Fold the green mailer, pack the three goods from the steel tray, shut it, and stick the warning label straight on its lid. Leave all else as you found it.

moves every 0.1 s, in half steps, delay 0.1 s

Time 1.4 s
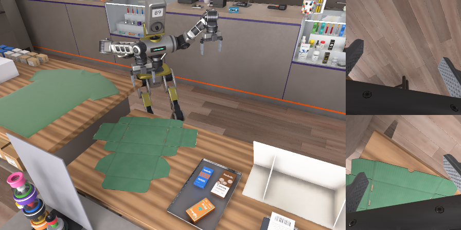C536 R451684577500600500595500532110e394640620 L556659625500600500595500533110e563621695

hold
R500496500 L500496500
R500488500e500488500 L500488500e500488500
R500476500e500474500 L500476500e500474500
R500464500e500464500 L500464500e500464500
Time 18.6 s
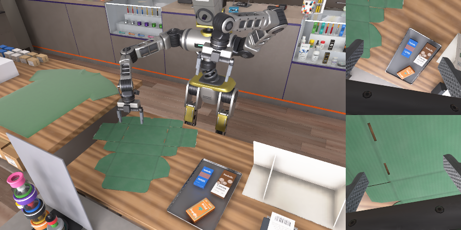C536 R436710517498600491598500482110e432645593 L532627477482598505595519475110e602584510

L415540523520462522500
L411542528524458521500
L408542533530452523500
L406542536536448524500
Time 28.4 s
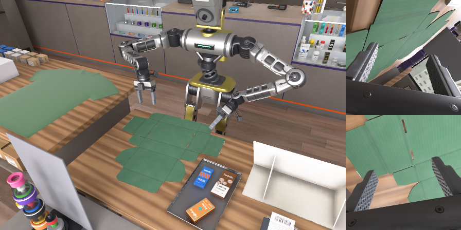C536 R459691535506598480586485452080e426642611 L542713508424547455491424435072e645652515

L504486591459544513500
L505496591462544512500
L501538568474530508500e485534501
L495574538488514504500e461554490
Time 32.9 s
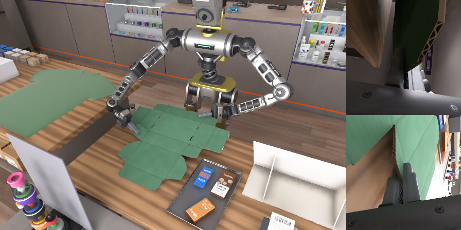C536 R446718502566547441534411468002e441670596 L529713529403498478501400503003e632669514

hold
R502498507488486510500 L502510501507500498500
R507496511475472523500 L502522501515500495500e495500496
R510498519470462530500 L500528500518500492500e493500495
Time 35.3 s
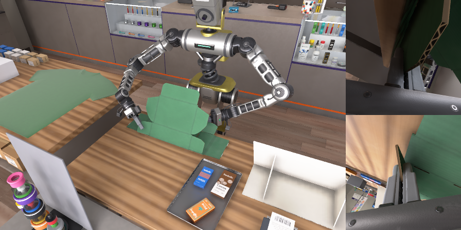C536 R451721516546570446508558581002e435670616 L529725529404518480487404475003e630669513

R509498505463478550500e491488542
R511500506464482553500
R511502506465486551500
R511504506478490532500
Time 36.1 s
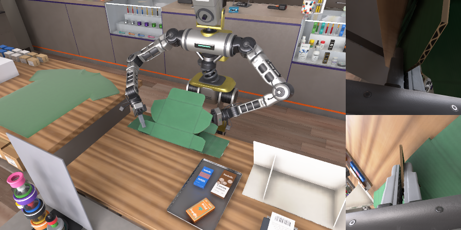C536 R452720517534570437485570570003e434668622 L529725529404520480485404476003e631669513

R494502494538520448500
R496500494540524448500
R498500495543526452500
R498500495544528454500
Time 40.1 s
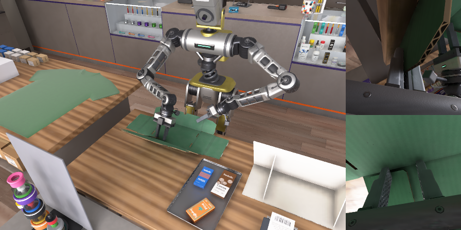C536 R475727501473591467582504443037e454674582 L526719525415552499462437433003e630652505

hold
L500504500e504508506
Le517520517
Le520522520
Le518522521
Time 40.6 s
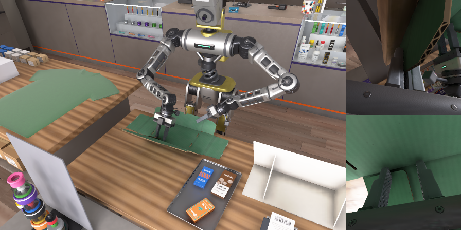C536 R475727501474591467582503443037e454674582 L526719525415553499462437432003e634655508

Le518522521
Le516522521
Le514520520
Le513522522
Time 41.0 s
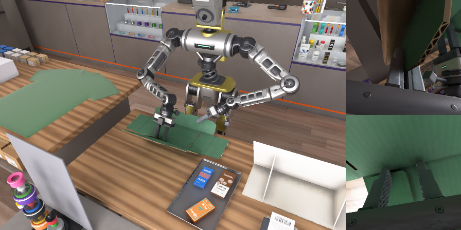C536 R475727501474591467582503443037e454674582 L526719525415553499462437432003e638661513

Le513522524
L500502500e511522523
Le510522525
Le510526527
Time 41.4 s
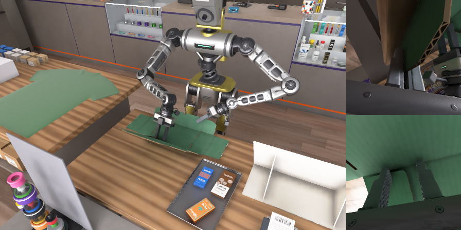C536 R475727501474591467582503443037e454674582 L526719525415553499462437432003e641666519

Le509526529
Le509528533
Le507528532
hold
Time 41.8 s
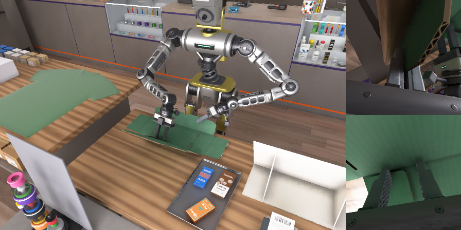C536 R475727501474591467582503443037e454674582 L526719525415553499462437432003e643672526

hold
Le499502502
hold
hold
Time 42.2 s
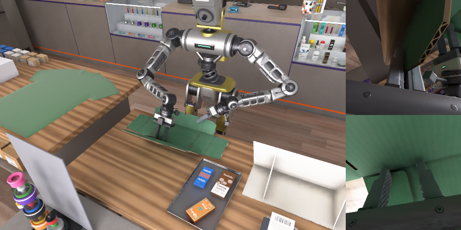C536 R475727501474591467582503443037e454674582 L526719525415553499462437432003e643673527

R511482523 L496498494519500488500
R520464545500500500463 L494494487535500479500
R521452554 L491492484540500476500
R516442555e474486520 L491494484540500476500
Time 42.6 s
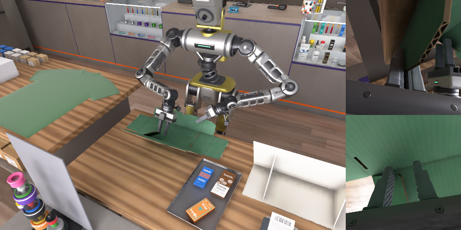C536 R478720509474591467582503443000e450674586 L525718523421561511455456422003e639668519

R504426553500500500500e468476518 L491494484540500476500
R492416552501500498500e465470521 L491496484541500474500
R483438570507496486500 L489500483541500474500e457510478
R478466590515492471500 L489500483536498477500
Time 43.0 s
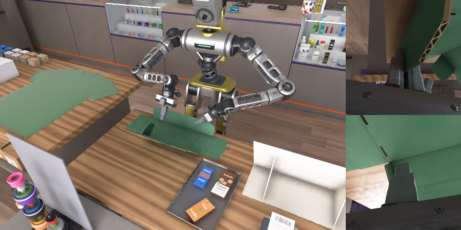C536 R477705522478592468583500444000e442669592 L523717519433567531450490414003e630668512

R475490604517490464500 L493500491522498487500
R476500608519490460500
R478504609521490461500
R480508603518490462500 L500500500501500498500
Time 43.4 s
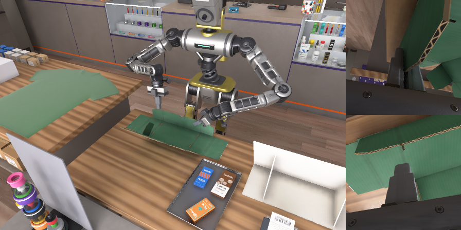C536 R472704545507598480585484450000e433664617 L522717518436568537450500413003e627669511

R485532577513492471500
R490558545509494482500
R495578519505498491500
R495580502
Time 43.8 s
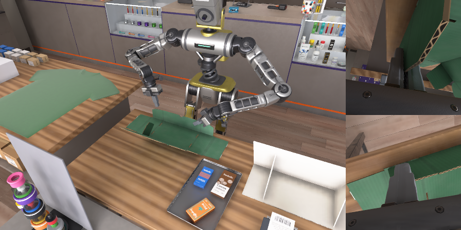C536 R470715556523597487584474452000e432662630 L522717518436568537450501414003e627669511

R484550479501500503500
R471516456502500505500
R473500439506500508500
R488500434505500510500
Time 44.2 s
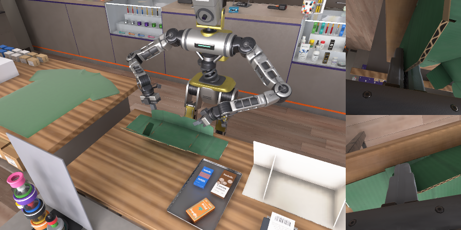C536 R465721548520598490585478451000e434667623 L522717518436568537450501413003e627669511

R507500434505500510500 L502502501501500498500
R522500438505500510500
R537498443504500508500
R549500454
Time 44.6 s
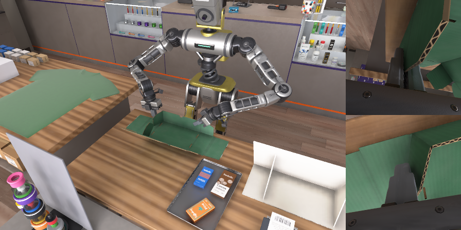C536 R469721535513599493586485451000e438671606 L522717518436568537451501413003e627669511

R556500469499500502500e521510452
R563500484
R565498502
R562500518
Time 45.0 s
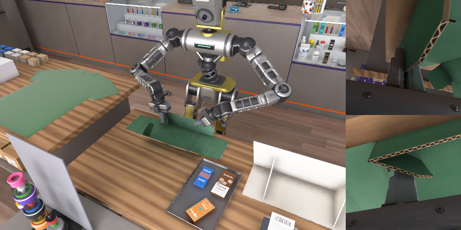C536 R483721531512599493586486451000e443674598 L522717518436568537450501413003e627669511

R537500515
R509500503
R484492479
R467476463 L498500499
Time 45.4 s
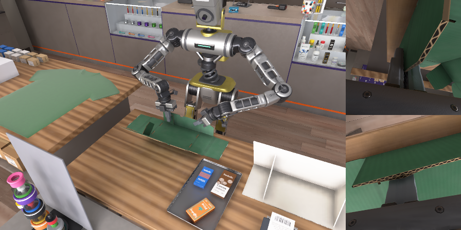C536 R486721531512599493586486451000e444675597 L522717518437568537450501413003e627669511

R467440467
R476410483500498500500
R487414500496482501500
R492438510491462501534
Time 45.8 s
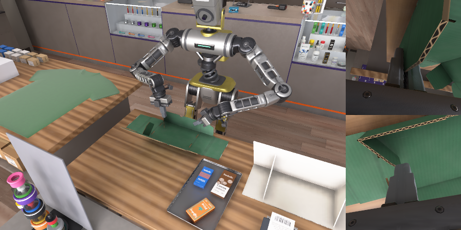C536 R481705527513599492589485456000e441668593 L522717518436568537450501413003e627669511

R496466516485444501500
R500484519480432501500
R503492522480426501500
R505494521480424501500
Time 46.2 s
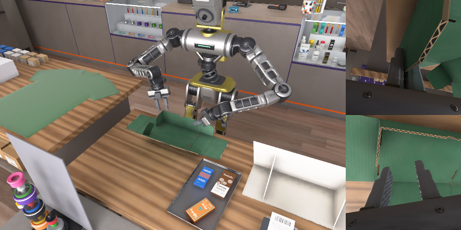C536 R480700531516598486599484504034e437665599 L522717518436568537450501413003e627669511

R510500520480424501500
R512506521480424501500
R516514521480424501500
R520522520480426501500
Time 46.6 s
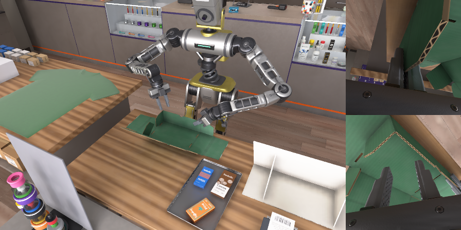C536 R483701535524596483580490559034e434664605 L522717518436568537450501413003e627669511

R524528517483434500500
R524534511485444501500
R522544504491466501500
R519550494e510516495
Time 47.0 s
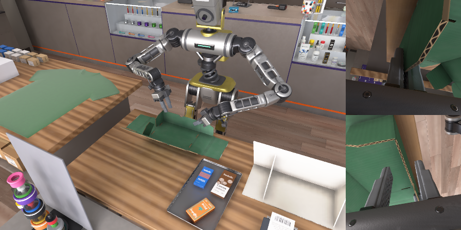C536 R488708538530594484550498586034e435667608 L522717518436568537450501413003e627669511

R518554492500498500500
R516552491500500500466
R510532495
R503510499
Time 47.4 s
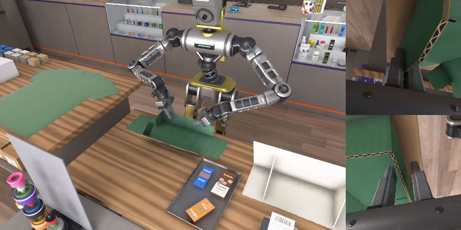C536 R491718536530594485550498587003e438671607 L522717518437568537450501413003e627669511

hold
R502500501
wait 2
L498500499501500498525
hold
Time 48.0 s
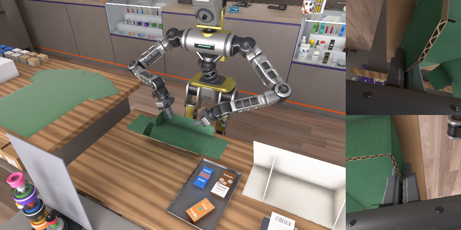C536 R491718536530594484550499587003e438671607 L522717518437568538450501413003e627669511

hold
hold
L517484489
L544454471
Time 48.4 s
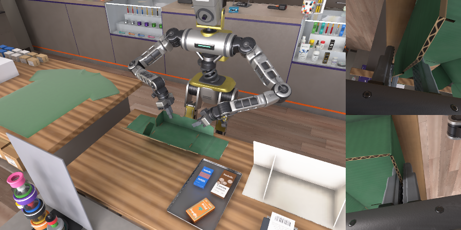C536 R491718536530594484550499587003e438671607 L522717518437568538450502413028e628668511

L551438446508494496500
L537446422520482490500
L517458404531474486500
L509466397536472483500
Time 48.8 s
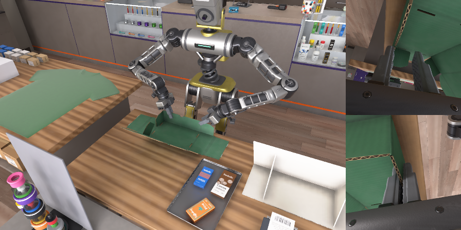C536 R491718536530594484550499587003e438671607 L531705504437567539458513410028e632661509

L502474399538470482536
L493488400538470482500
L483508407538470482500
L472532413536470481500e412504473
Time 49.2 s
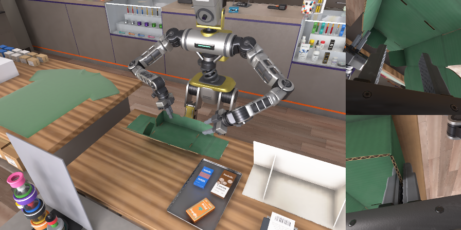C536 R491718536530594484550499587003e438671607 L531701482436564544482543412064e619661503

L466550428531472484500e406506477
L468560446524478487500
L473566473513486492500
L477564498506494496500
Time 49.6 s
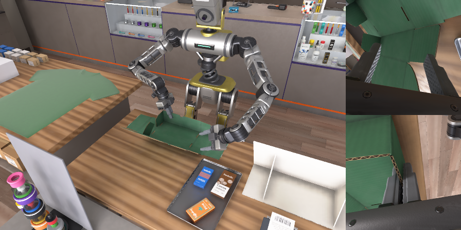C536 R491718536530594484550499587003e438671607 L525711468435560546503563422064e600663500

L472550513
L460530524
L464510523492496493466
L484500520484488479500
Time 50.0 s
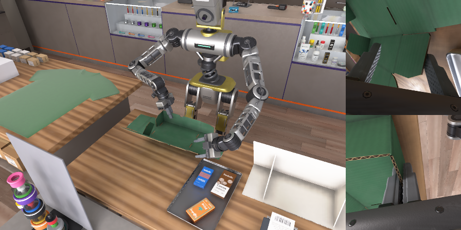C536 R491718536530594484550499587003e438671607 L517720472435561546505564423064e596667502

L500494517479482471460
L501492522474476467482e555464488
L500492523473470463500
L499492527476466461500
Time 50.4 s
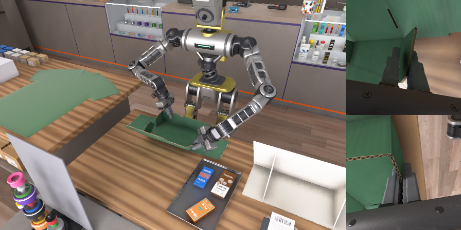C536 R491718536530594484550498587003e438671607 L517719476446581524530545416012e607660500

L499494527477462464500
L495496526476456472500
L494500523473452482500
L490502522471450487500
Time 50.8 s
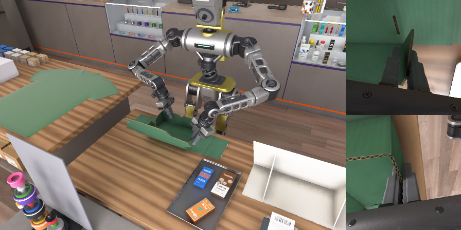C536 R491718536530594484550499587003e438671607 L516718481464593494562519424012e605655498

L489502519472450490511
L479504524479460494500
L469508533484474498521
L460512534491480497500
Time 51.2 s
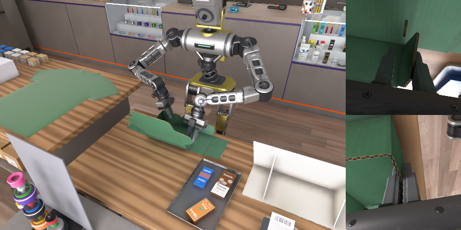C536 R491718536530594484550498587003e438671607 L512718487476591467584502446036e595659498

L454516532496480494500
L453522524498484495500
L457524512499492497500
L463524497500496500500
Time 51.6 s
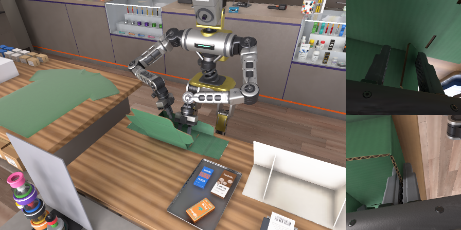C536 R491718536530594484550498587003e438671607 L503722492484590461590497457038e581663502

L464520487e465500509
L472516484500500500500
L478510484
L489508490
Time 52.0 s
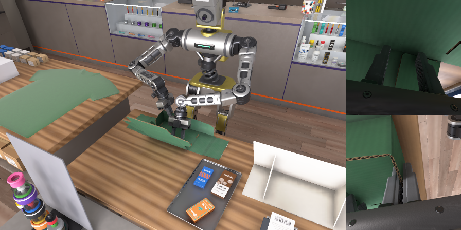C536 R491718536530594484550499587003e438671607 L496726490485591460591497458038e575663504

hold
hold
hold
L514484520
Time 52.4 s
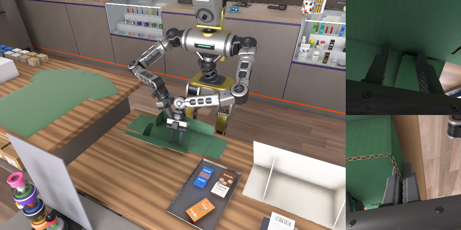C536 R491718536530594484550499586003e438671607 L495727489484590460591497458038e574663504

L530464541500500500462
L536448547
L538440541
L540426529e531470479
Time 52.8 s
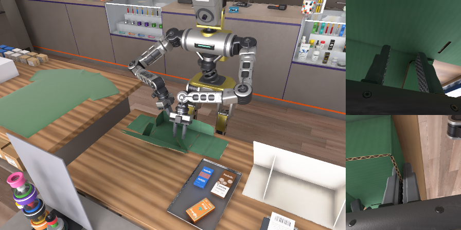C536 R491718536530594484550499587003e438671607 L501718497484590460590497457038e581661501

L550416520503500499500e540462476
L569436521517504500500e569468478
L590466526531508503500e605484487
L602488530539510503500
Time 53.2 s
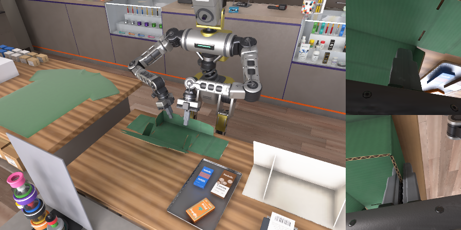C536 R491718536530594484550499587003e438671607 L514704503482593468590502455000e596655497

L605500533544510503500
L605504533545510504500
L599508531543510505500
L575532523531508503500
